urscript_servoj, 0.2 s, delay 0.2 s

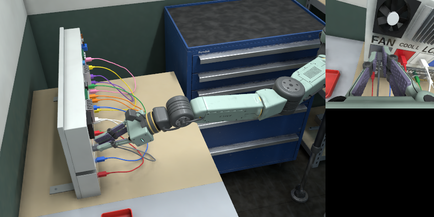R joints -52 91 78 37 84 32 2, 1031 428 184, 92 13 -38, 22 -95 22, 12. Torso joints 598. Base. Camera 814 1185 914, 4 -78 -62, -100 -3 -3
servoj([-0.9129, 1.5966, 1.3668, 0.6376, 1.4617, 0.5514, 0.0380])
rq_move(230)
set_torso([0.598])
set_base([0.000, 0.000, 0.0000])

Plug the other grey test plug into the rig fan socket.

servoj([-0.9075, 1.5980, 1.3696, 0.6306, 1.4613, 0.5611, 0.0323])
rq_move(200)
